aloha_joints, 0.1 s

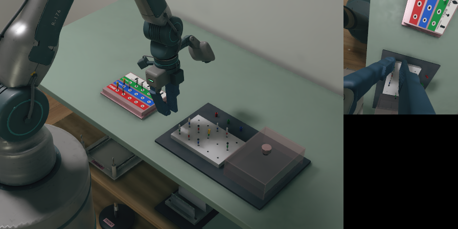R joints 9 30 125 -12 22 97, 467 -87 86, 3 -8 -100, 100 -8 4, 15. Torso joints 202. Camera -487 -834 1081, 60 47 -64, 62 -78 1
[0.154, 0.529, 2.184, -0.204, 0.389, 1.690, 0.17, 0.202]

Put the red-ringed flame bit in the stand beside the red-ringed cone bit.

[0.276, 0.548, 2.151, -0.161, 0.419, 1.526, 0.17, 0.202]
